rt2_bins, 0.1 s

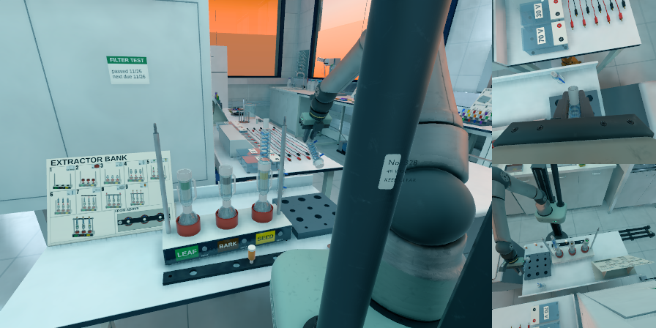R 701 8 300, 45 9 -89, 19 -98 0, 17. Base. Camera -281 272 569, 93 0 -36, 0 -100 1

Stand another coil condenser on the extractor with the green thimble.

0 113 126 143 128 127 126 254 128 128 128
